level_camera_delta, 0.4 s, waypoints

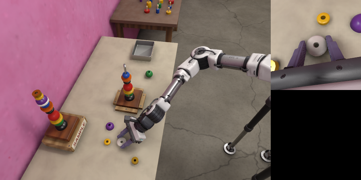R -124 855 374, -72 65 -25, -34 0 94, 44. Base. Camera 1612, -5 78 62, 100 7 0

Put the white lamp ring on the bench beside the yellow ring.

R500500500500500500518 B500500500
